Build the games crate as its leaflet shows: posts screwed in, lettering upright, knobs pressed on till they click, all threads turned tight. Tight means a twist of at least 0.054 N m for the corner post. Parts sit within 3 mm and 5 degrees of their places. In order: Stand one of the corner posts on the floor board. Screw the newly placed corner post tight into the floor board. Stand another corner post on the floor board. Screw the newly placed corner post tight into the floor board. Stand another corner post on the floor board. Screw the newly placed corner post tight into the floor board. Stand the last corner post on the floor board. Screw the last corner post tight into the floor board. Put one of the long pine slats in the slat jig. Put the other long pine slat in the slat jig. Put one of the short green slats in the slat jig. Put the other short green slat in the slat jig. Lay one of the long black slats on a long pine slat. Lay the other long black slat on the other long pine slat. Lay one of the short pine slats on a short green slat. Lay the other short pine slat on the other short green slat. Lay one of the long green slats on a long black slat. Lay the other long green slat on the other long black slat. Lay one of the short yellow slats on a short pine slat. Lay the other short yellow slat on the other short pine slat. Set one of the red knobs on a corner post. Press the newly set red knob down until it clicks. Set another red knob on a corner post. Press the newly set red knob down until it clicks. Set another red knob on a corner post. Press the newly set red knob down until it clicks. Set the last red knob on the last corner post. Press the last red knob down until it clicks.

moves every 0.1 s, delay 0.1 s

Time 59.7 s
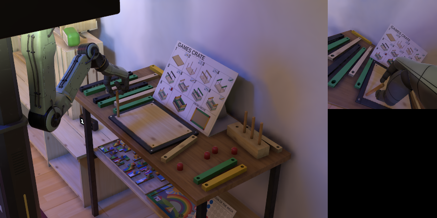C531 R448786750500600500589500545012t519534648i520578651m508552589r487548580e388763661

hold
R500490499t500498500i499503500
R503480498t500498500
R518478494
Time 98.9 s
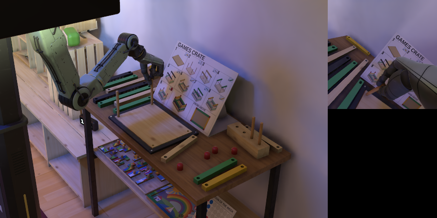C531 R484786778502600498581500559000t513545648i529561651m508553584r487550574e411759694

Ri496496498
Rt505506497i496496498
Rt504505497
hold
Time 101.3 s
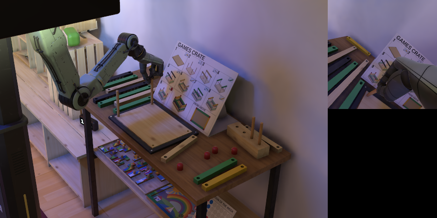C531 R484786779502600498581499559000t521545647i524559649m508553584r487550574e411759694

Rt500493501i497512502
Rt500493500i498512501
Rt496495500i501510501
Rt491500500i507503499
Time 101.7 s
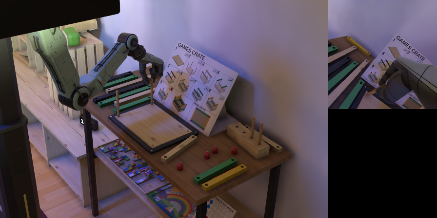C531 R484786778502600498581499559003t521538648i522569652m508553584r487550574e411759694

Rt488504500i511497500
Rt490507500i510494500
Rt496507500i504493500
Rt502508499i498492498
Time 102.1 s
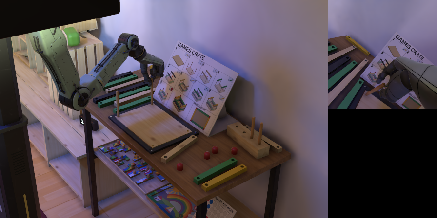C531 R484786778502600498581500559000t508542648i534567651m508553584r487550574e411759694

Rt507509499i495491498
Rt508506499
Ri497496499
Rt507504499
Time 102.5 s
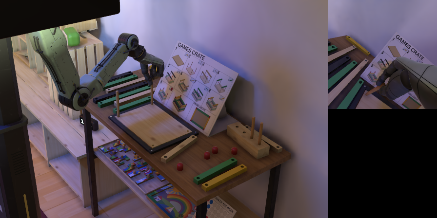C531 R484786777502600498581500559000t511546648i530561651m508553584r487550574e411759694

Rt508505499i497496498
Rt509505498i497497498
Rt508506498i496497498
Rt507506498i496496498
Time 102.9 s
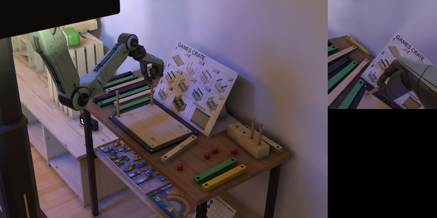C531 R484786778502600498581500559000t516545648i527563651m508553584r487550574e411759694

Rt505506498i496495498
Rt504505497
Rt500496500i498504501
Rt499493501i499507501
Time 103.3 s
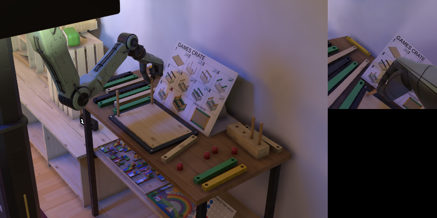C531 R484786779502600498581499559000t522546647i522563650m508553584r487550574e411759694

Rt499491501i499509501
Rt498494500i501505500
Rt493498500i505501500
Rt489503500i510497500
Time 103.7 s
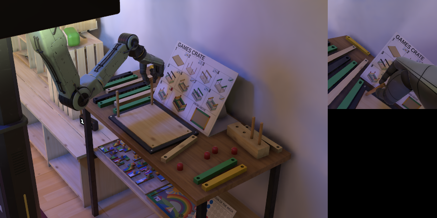C531 R484786778502600498581500559005t520538648i522571651m508553584r487550574e411759694

Rt488506500i510494500
Rt493507500i507494500
Rt500507500i501493499
Rt506509499i496491498
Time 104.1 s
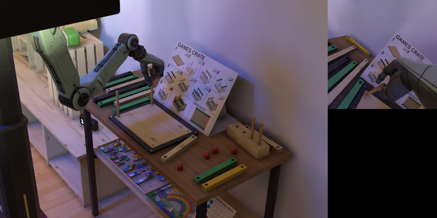C531 R484786778502600498581500559000t508544648i534566651m508553584r487550574e411759694

Rt508509499i495491498
Rt507505500i496496499
Rt507504499
Rt508504499i497497499
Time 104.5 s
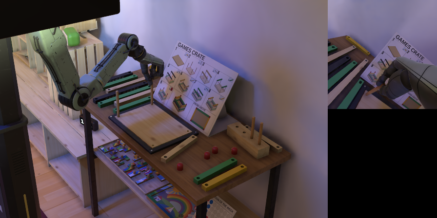C531 R484786778502600498581500559000t510546648i530561651m508553584r487550574e411759694

Rt509505498i497497498
Rt509506498i497497498
Rt508507497i497497498
Rt506507497i496497498
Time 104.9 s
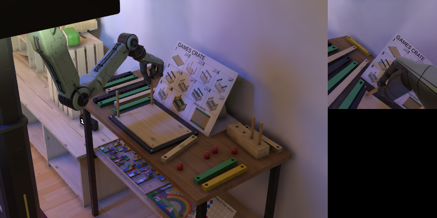C531 R484786778502600498581500559000t517544648i526561650m508553584r487550574e411759694

Rt504507497
Rt503506498
Rt500496500i498509501
Rt500493500i498512501
